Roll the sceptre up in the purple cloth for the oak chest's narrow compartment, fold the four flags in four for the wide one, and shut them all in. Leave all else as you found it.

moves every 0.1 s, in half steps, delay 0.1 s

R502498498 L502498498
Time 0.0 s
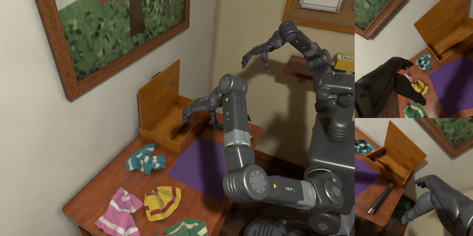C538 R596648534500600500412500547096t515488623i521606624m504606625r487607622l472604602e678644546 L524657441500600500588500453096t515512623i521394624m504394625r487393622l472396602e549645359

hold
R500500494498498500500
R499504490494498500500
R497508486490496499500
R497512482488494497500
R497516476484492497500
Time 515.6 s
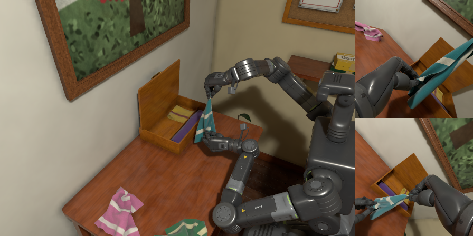C538 R538658489495595531409483538000t515544625i523553626m503549627r487547622l473549610e616642518 L538705480464524590593499537000t515461625i522449626m504448626r487453621l472451609e550724381

hold
hold
hold
hold
hold
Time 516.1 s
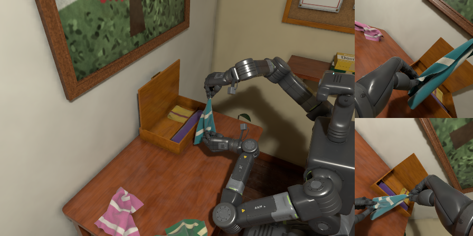C538 R538658489495595531409483538000t515544625i523553626m503549627r487547622l473549610e616642518 L538705480464524590593499537000t515461625i522449626m504448626r487453621l472451609e550724381

hold
hold
hold
hold
hold
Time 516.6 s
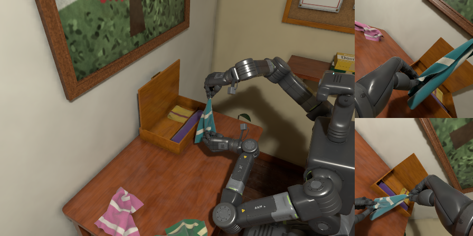C538 R538658489495595531409483538000t515544625i523553626m503549627r487547622l473549610e616642518 L538705480464524590593499537000t515461625i522449626m504448626r487453621l472451609e550724381

hold
hold
hold
Lt503475490i498515494l500499500
Lt502486494i498506497m500501498r500493501l499494501
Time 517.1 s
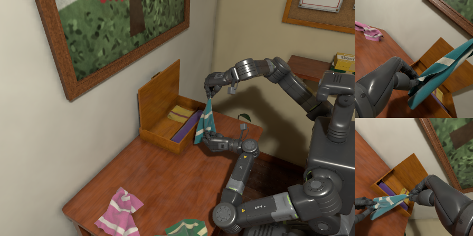C538 R538658489495595531409483538000t515544625i523553626m503549627r487547622l473549610e616642518 L538705480464524590593499537000t515461625i522449626m504448626r487453621l472451609e550724381

Lt501504498i498490500m500489499r500487501l498483501
Lt500516499i498479501m500486499r499479500l500477500
Lt502519500i499480500m500486499r501485500
Lt500515501i499486499m500489500r501491499l501491499
Lt500505500i499496499m500494500r501494500l501497499
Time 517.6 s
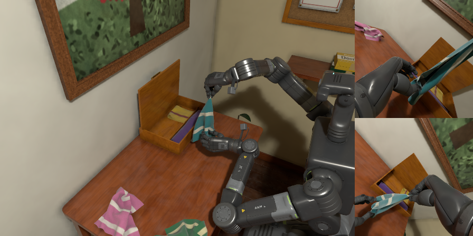C538 R538658489495595531409483538000t515544625i523553626m503549627r487547622l473549610e616642518 L538706480464525590593499537028t515475624i522431626m504433625r487433622l472428610e550724381

hold
hold
Ll500499500
hold
hold
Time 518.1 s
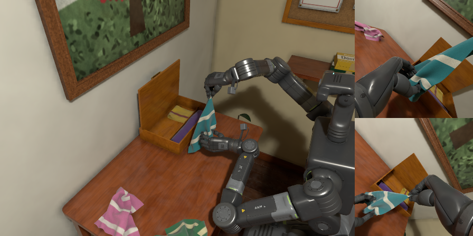C538 R538658489495595530409483538000t515544625i523553626m503549627r487547622l473549610e616642518 L538706480464525590593499537033t515477624i521429625m504429625r488429622l473427609e550724381

hold
hold
hold
hold
hold
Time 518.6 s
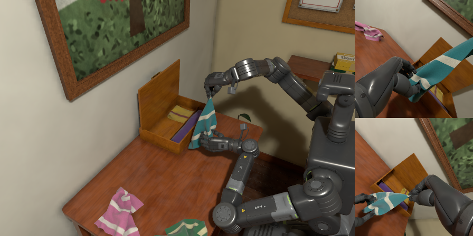C538 R538658489495595530409483538000t515544625i523553626m503549627r487547622l473549610e616642518 L538706480464525590593499537033t515477624i521429625m504429625r488429622l472426609e550724381

hold
hold
hold
L504496494
L507494488
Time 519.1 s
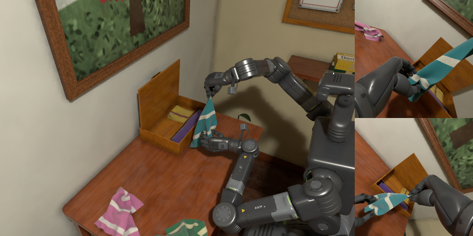C538 R538658489495595530409483538000t515544625i523553626m503549627r487547622l473549610e616642518 L538706480464525590593499537033t515477624i521429625m504429625r488429622l472426609e550724381

L509494483
L509492481
L509492479
L511492477
L511492479
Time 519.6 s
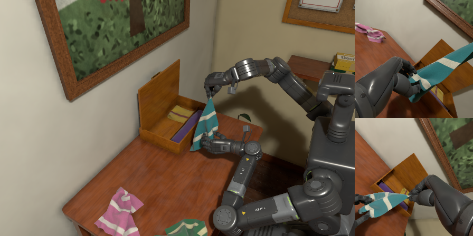C538 R538658489495595530409483538000t515544625i523553626m503549627r487547622l473549610e616642518 L540704475464525590593499537033t515477624i521429625m504429625r488429622l472426609e550724378

L511492479
L509494483e495494488
L507494486
hold
hold
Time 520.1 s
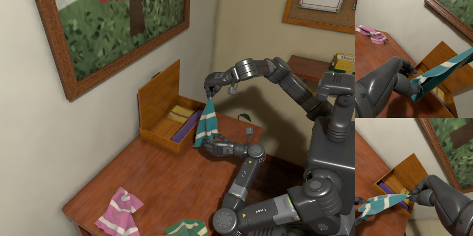C538 R538658489495595530409483538000t515544625i523553626m503549627r487547622l473549610e616642518 L541703470464525590593499537033t515477624i521429625m504429625r488429622l472426609e549724375

hold
hold
hold
hold
hold
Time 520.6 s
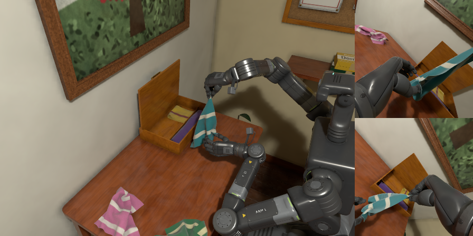C538 R538658489495595531409483538000t515544625i523553626m503549627r487547622l473549610e616642518 L541703470464525590593499537033t515477624i521429625m504429625r488429622l472426609e549723374

hold
hold
hold
hold
hold
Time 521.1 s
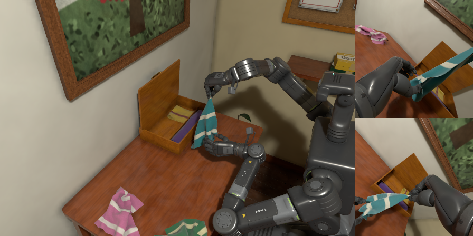C538 R538658489495595531409483538000t515544625i523553626m503549627r487547622l473549610e616642518 L541703470464525590593499537033t515477624i521429625m504429625r488429622l472426609e549723374

hold
hold
hold
hold
hold
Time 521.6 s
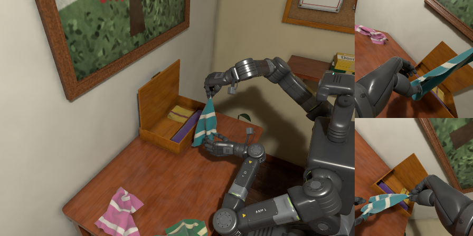C538 R538658489495595531409483538000t515544625i523553626m503549627r487547622l473549610e616642518 L541703470464525590593499537033t515477624i521429625m504429625r488429622l472426609e549723374

hold
hold
hold
hold
hold
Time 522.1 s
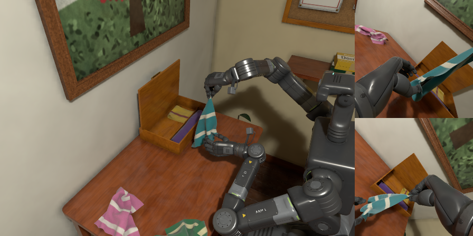C538 R538658489495595531409483538000t515544625i523553626m503549627r487547622l473549610e616642518 L541703470464525590593499537033t515477624i521429625m504429625r488429622l472426609e549723374

hold
hold
hold
hold
hold
